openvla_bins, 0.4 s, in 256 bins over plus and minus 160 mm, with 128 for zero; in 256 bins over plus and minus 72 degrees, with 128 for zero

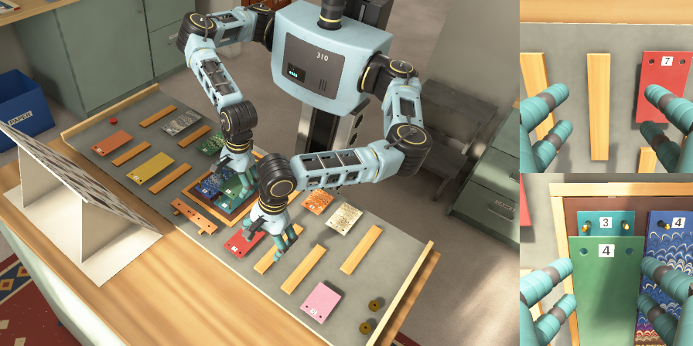R -61 28 1076, -6 70 71, -78 -48 40, 53, tips 19 -34 131, 19 35 131, -19 35 131, -19 -35 131. L 18 159 939, -6 69 72, -78 -48 40, 63, tips 19 40 131, 19 -39 131, -19 -39 131, -19 39 131. Base. Camera 862, 6 -70 -71

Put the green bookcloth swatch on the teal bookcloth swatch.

120 136 122 128 128 128 87 128 128 128 128 128 128 128 128 128 128 128 128 128 128 128 128 128 128 144 128 128 128 128 128 128 128 128 128 128 128 128 128 128 128
